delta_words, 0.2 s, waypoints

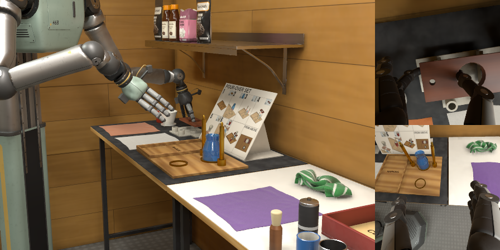R -111 278 1627, 61 71 36, 51 -1 -86, 126, tips 0 -75 145, 23 74 147, 0 74 147, -23 74 147. L 16 471 2488, 30 95 6, 19 0 -98, 66, tips 0 45 145, 23 -91 138, 0 -39 147, -23 -91 139. Base. Camera 1333, 0 20 98, 100 1 0

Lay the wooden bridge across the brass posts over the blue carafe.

R right 0 tipaway 0i500500500m500500500r500500500 L left 5 up 30 near 1 tipaway 0 close 14t500478497i500507504m500531492r500501501 B500500500
